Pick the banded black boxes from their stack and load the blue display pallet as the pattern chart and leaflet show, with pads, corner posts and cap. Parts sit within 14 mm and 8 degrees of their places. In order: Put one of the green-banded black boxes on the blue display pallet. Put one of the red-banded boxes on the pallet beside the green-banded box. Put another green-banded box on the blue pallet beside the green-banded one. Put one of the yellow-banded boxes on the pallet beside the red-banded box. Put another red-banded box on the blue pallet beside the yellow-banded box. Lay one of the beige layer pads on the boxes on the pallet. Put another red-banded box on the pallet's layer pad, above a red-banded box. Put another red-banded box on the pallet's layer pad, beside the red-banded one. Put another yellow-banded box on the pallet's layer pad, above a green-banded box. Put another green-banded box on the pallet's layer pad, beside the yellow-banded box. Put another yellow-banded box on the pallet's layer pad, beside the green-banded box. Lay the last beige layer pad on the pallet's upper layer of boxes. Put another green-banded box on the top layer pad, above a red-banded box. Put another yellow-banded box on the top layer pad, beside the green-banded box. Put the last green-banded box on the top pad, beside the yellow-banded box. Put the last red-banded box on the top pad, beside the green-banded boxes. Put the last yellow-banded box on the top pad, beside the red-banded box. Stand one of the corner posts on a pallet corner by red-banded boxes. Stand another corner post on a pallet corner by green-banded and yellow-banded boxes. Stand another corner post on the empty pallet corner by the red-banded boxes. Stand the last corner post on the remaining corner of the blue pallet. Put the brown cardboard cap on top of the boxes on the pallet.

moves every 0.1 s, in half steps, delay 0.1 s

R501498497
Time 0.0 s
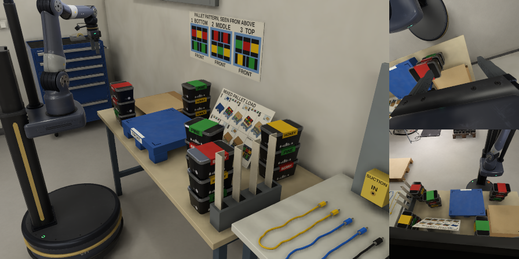C528 R345615743500600500452500588110e322541663

B502497500
B508490500
B517480500
R505500496 B525470500
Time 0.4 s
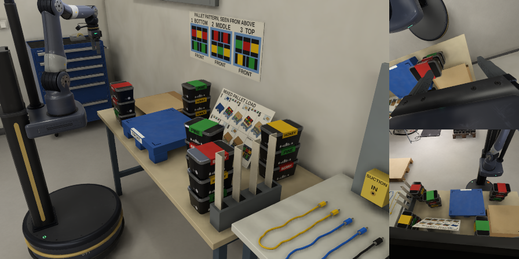C528 R347615742500600499452501588110e324541662

B531462500
B536455500
B539452500
B540451500
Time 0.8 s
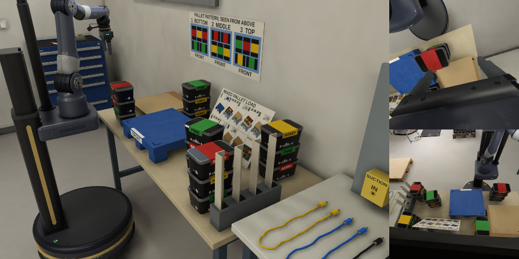C528 R369615733500600500452500588110e343541654

B539452500
B536456500
B532461499
B527467499
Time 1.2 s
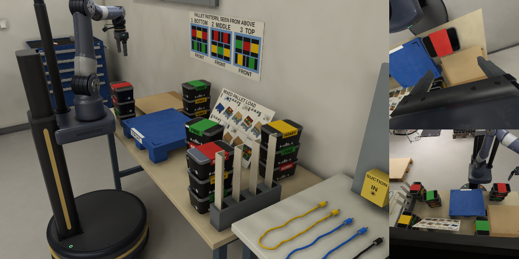C528 R393615723500600500452500588110e367541645

B519477500
B511487500
hold
hold
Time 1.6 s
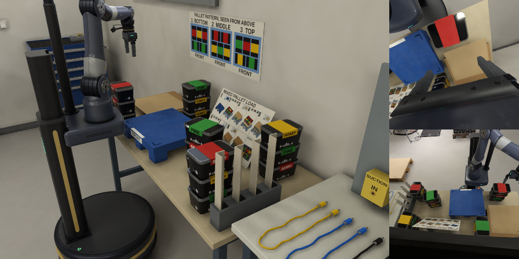C528 R404615719500600500452500588110e380541640

hold
hold
hold
R526506496
R555516493503500501500
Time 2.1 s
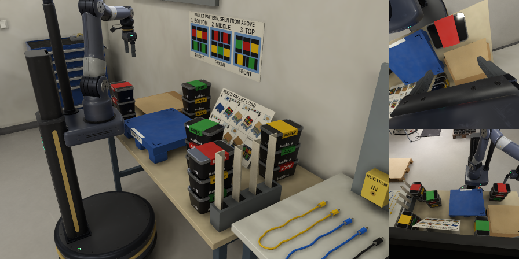C528 R403615719500600500452500588110e380541640

R581524489
R597528489503498501500
R613534488504498501500
R621538485504498501500
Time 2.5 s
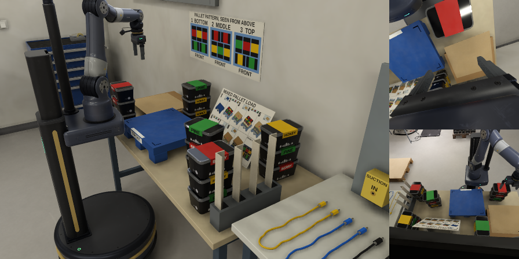C528 R419620718499600501451498587110e385542643

R621538485504498501500
R622540487504498501500
R622542487504498501500
R624542487504498501500
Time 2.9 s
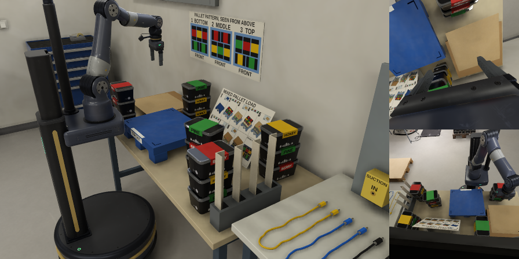C528 R442628716497600504450495587110e397546649

R623540485504498501500
R621540485504498501500
R622540487504498501500
R620540488504498501500
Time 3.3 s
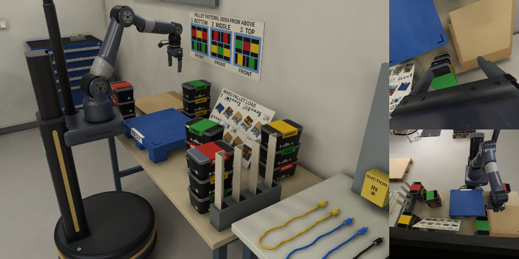C528 R472638713495600507449491585110e413555655

R607536487504498501500
R589530489
R567522492502500499500
R544514495502500499500
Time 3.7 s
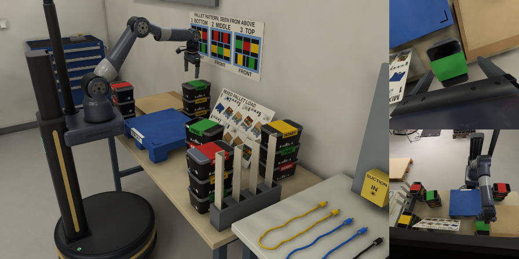C528 R495646711494599510448488585110e430568659

R522506497
R506502498502500499500
hold
hold
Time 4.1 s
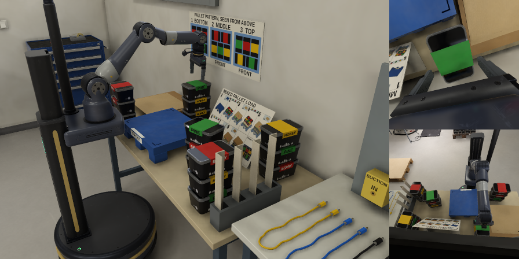C528 R502648710493599511448487584110e435573660

hold
hold
R497496497
hold
hold
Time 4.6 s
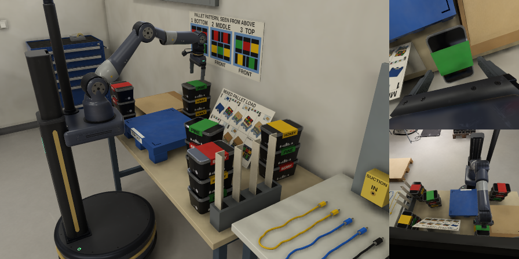C528 R501648710493599511448487584110e435573659

hold
R499528498
R498556501498498501500
R498554501
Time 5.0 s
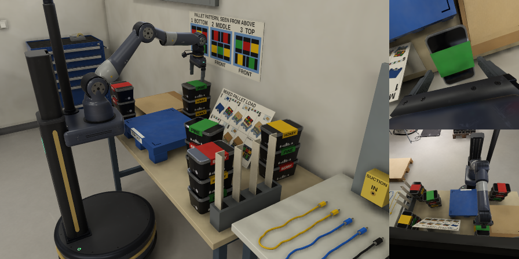C528 R501652710493599511448487584110e435573660

R498536501
R496516501
R494506506499500498500
R495508504492500496500
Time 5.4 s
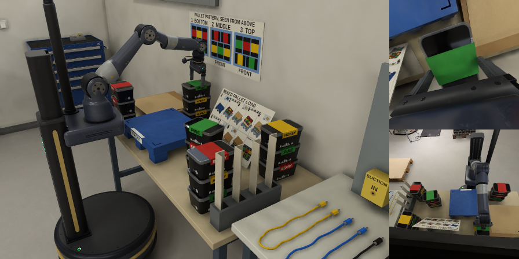C528 R501659711493599510447488584110e437576661

R498512501487500492500
R498518501487500492500
R497518499489500493500
R499514496494500495500
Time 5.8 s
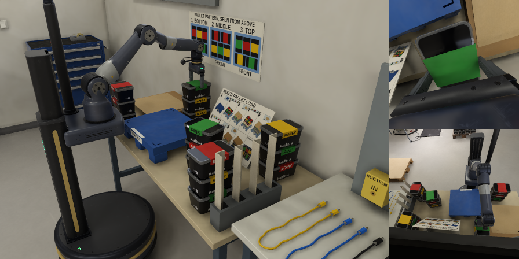C528 R501662712498600501447498585110e436577664

R499506496497500499482
R499500498
hold
hold
R499496498
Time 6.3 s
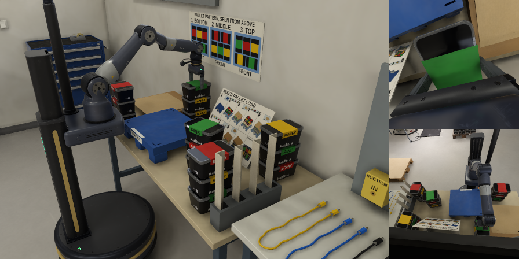C528 R501664711500600500447500585109e435578665

R497476497500502500500
R491454492500504500500
R471442475501516497500
R446450456502530499500
R426472439500542500500
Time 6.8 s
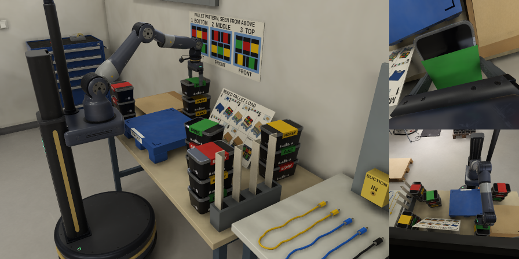C528 R498657709500600500452500588109e432572662

R415494430498550501500
R407504422500554500500
R407506422501554502500
R405508423501554502500
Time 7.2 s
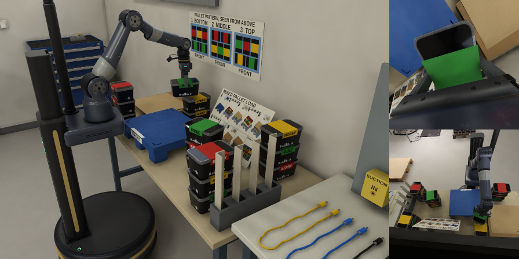C528 R481655695501600500485500599109e419556652

R407510424499552503500
R408514426498552501500
R408520426500552500500
R408526426500552500500
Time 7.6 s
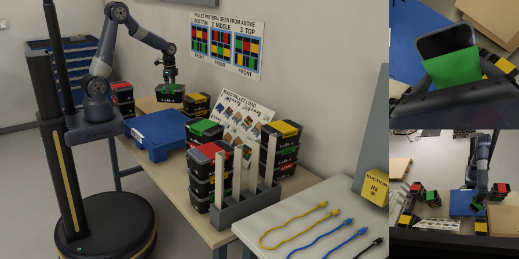C528 R461659679500600500526500597109e406547642

R410528426501552502500
R415528430501550502500
R418528431499548503500
R421526437498544501500
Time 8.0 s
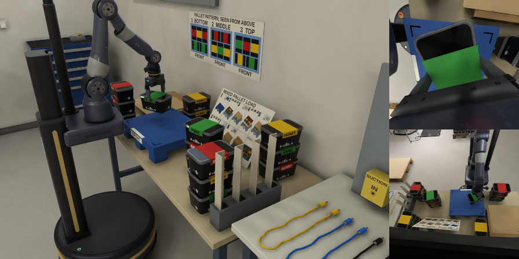C528 R441666663500600501561499579109e395542634

R436520449500536500500
R453514462501528502500
R468508472499518503500
R483502486498508501500
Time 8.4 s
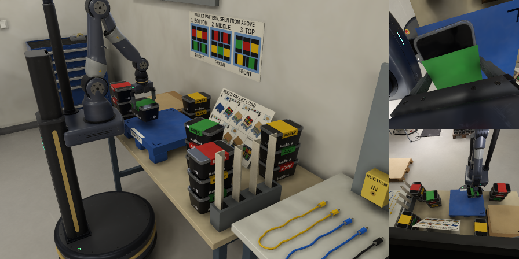C528 R428671653500600500579500561109e389540630

R494498495
hold
hold
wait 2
R502498499
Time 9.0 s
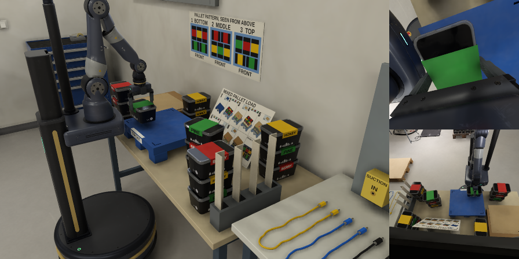C528 R425672650500600499583501556109e388540630

hold
hold
hold
R499508498502502499500
R499522498
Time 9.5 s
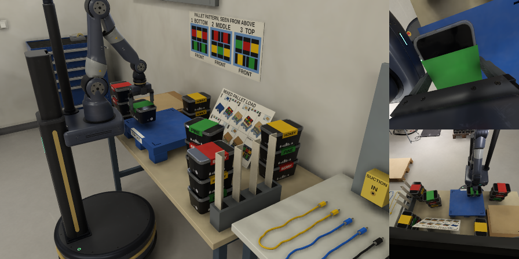C528 R425673650500600499583501556109e389540630

R499528498
R500526500
R500522500
R500516500
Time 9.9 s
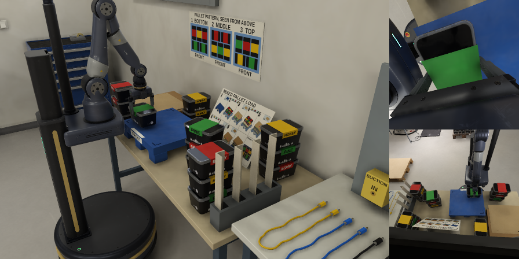C528 R425678650500600500583500555109e396542634

hold
R497500499
hold
R499500498
R499504498500500500510
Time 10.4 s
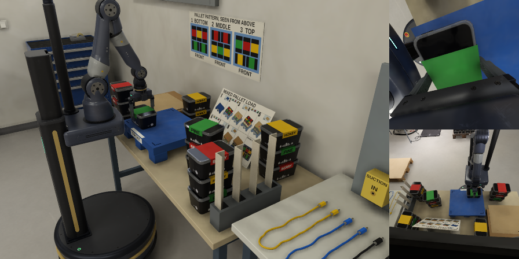C528 R425681650500600500583500555109e399543635

hold
R499500498
R500488500
R500474500
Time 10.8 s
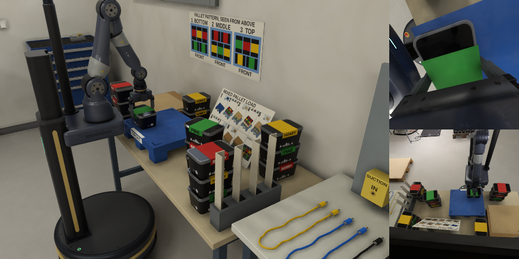C528 R425681650500600500583500555110e400543636

R498458501500498500500
R497444503500492500500
R487440519500472500500
R477442534501450502500
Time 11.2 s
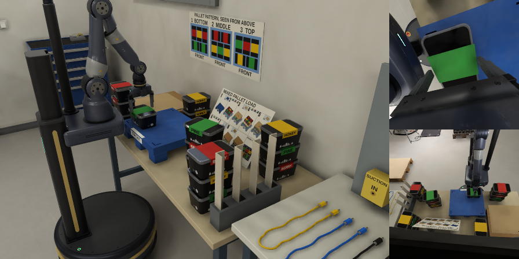C528 R425673651500600500582500557110e389540630

R473450546501434502500
R471462549501428504500
R469468549501426504500
R470468551501426504500
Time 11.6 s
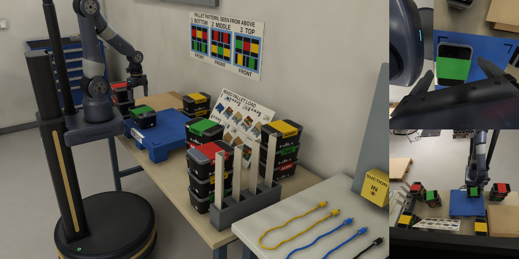C528 R419662659499600500549501587110e378539625

R468466552501426504500
R469468549503428503500
R469474549503426503500
R468482552504424505500
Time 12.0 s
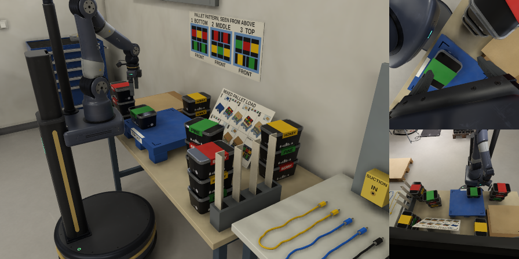C528 R413655670497600499496500600110e376539623

R470488551504426505500
R471492549504428505500
R469494549504428505500
R469496549504428505500
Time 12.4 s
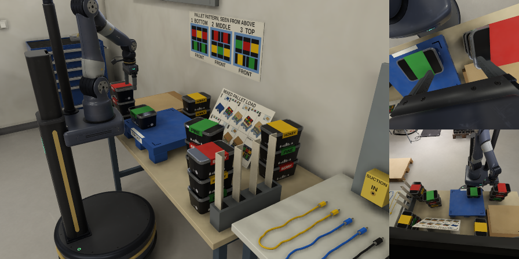C528 R406652682495600499442498582110e377539626

R469496549503428503500
R469496549503426503500
R469496547504426505500
R471496547504428507500
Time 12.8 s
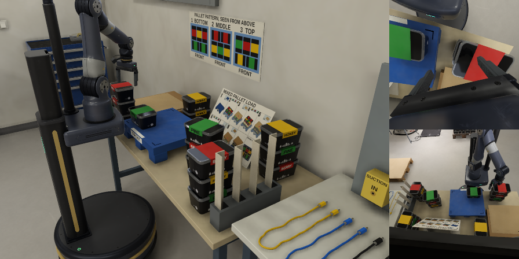C528 R400652691493600497411495545110e379540633

R471498549506428506500
R473498546506430505500
R473498540504436505500
R477498534504444505500
